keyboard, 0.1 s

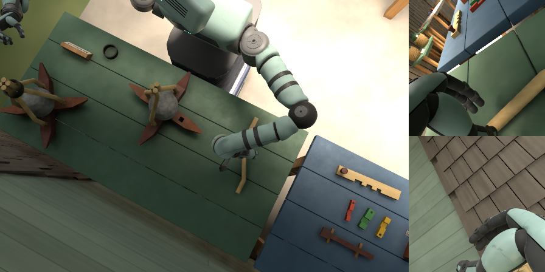R -608 968 487, 69 -11 -71, -66 -48 -57, 27, tips 13 20 105, 18 59 105, 3 59 105. L 157 1324 145, 0 100 0, -100 0 3, 30, tips 13 -18 105, 17 -61 106, 3 -61 105. Base. Camera 1370, -1 99 17, 100 1 0

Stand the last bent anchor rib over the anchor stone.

L> f4 x1
